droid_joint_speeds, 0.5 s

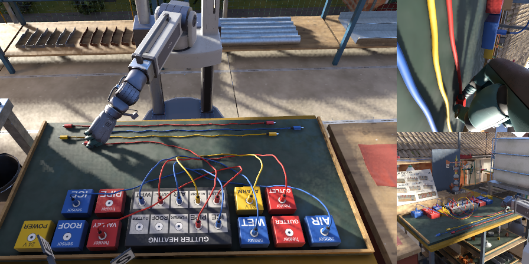R joints 20 87 33 -43 -38 -15, 632 -332 29, -4 -79 -61, 100 -4 -2, 0, tips 15 43 121, 15 65 122, 6 36 79, -8 28 67, -17 30 58. Torso joints 575. Base. Camera 1295 37 849, -64 3 -77, 6 100 0

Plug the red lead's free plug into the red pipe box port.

[0.00, 0.03, -0.001, 0.02, -0.02, -0.03, 1.00, -0.008, -0.030, 0.023, -0.006, 0.030, 0.017, 0.002, -0.002, -0.009, 0.000, 0.000, -0.004, -0.001, 0.002, -0.004, 0.000, 0.000, 0.000, 0.000]
